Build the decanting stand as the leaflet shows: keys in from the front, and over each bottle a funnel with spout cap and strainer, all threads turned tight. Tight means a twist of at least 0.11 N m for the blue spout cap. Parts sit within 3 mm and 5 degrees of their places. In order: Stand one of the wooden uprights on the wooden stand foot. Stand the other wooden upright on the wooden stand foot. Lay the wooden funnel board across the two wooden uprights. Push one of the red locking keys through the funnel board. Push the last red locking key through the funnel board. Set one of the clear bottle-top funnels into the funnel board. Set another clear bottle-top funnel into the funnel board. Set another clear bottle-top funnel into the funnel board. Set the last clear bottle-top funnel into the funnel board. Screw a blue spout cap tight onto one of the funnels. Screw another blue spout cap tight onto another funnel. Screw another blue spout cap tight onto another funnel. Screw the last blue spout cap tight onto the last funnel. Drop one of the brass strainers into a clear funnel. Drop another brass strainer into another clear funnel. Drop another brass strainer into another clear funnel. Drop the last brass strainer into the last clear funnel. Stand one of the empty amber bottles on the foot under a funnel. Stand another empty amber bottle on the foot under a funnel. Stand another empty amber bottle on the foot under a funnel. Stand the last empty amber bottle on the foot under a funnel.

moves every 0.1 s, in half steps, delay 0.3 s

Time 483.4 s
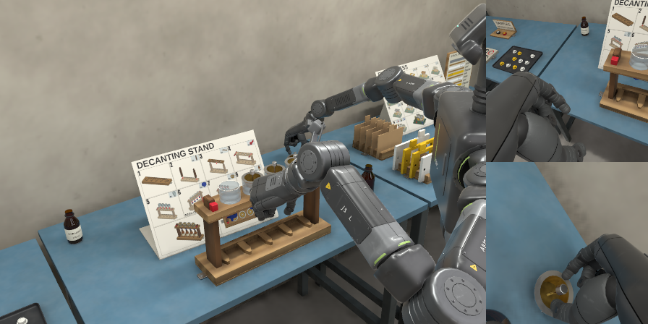C527 R542714691500600500410499544016t515525624i516568626m506544575r490541566l479539560e619630639 L510639470508591542598500480026t515482624i515425626m506457574r490459566l478461559e568630384

Ri500494499
Rt500504500i501493499
Rt500504500i500494500
Ri500496500
Rt500504500i500496500
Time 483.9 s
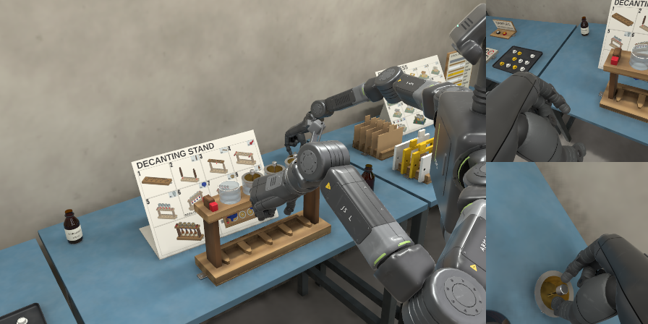C527 R542714691500600500410499544010t515529624i515563626m506544575r490541566l479539560e618630639 L510639470508591542598500480026t515482624i515425626m506457574r490459566l478461559e568630384

Rt500504500i501495500
Rt500503499i500497499
Rt501508498i502492497m500500497r500500498l500501498
Rt501513495i502487494r500500497l501500497
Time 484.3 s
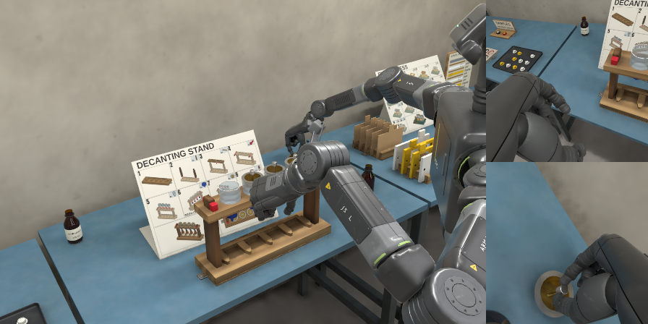C527 R542714691500600500410499544004t515532624i516558626m506544575r490541566l479539560e618630639 L510639470508591542598500480026t515482624i515425626m506457574r490459566l478461559e568630384

Rm500500497l501501497
R502492498t501515495i502486495m500500497r500500497l501501497
R502470498m500500497r500500497
R498446492i502487495m500500497l500500498
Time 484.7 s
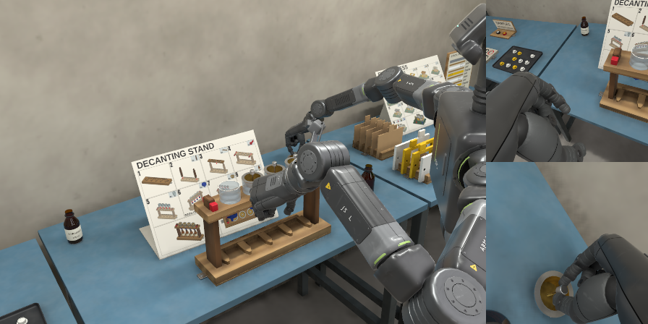C527 R542714691500600500410499544002t515533624i516556625m506544572r490541564l479539558e618630639 L510639470508591542598500480026t515482624i515425626m506457574r490459566l478461559e568630384

R490428469500496500500t502514496m500500497r500500497l500500498
R480420443500490500500
R473422426500486500500m500500497r500501497l500501498
R471424416500484500500
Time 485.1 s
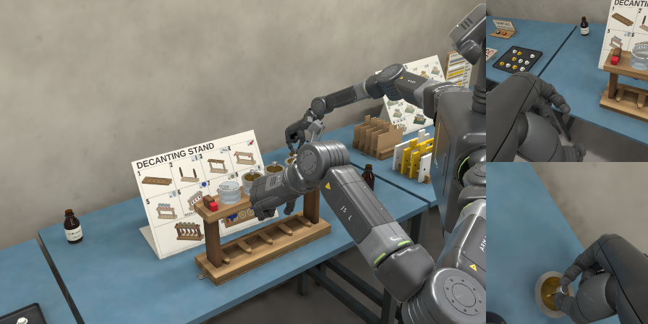C527 R542709691500600501410499544001t515534624i516556625m506544569r490540561l479540555e621627640 L510639470508591542598500480026t515482624i515425626m506457574r490459566l478461559e568630384

R468428413500482500500m500500497r500501498l500501498
R468426413500482500500
R468426413498482498500m500501497r499501498
R468428415498484498500
